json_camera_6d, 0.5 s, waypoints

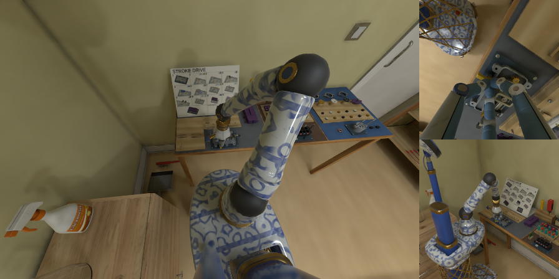R 63 18 813, 0 54 84, -10 -84 54, 0, tips 0 -5 146, 6 6 147, -7 6 147. Base. Head -14 57. Camera 728, 0 -54 -84
{"arm": {"position": [0.063, 0.018, 0.813], "rotation": [-0.995, 0.088, -0.051, -0.101, -0.835, 0.541], "gripper": 0.000, "thumb": [0.000, -0.005, 0.146], "index": [0.006, 0.006, 0.147], "middle": [-0.007, 0.006, 0.147]}, "base": [0.000, 0.000, 0.000], "head": [-0.251, 1.001]}

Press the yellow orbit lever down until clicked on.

{"arm": {"position": [0.073, -0.010, 0.789], "rotation": [-0.995, 0.084, -0.055, -0.100, -0.842, 0.530], "gripper": 0.001, "thumb": [0.000, -0.004, 0.145], "index": [0.002, 0.001, 0.145], "middle": [-0.002, 0.002, 0.145]}, "base": [0.000, 0.000, 0.000], "head": [-0.253, 1.000]}
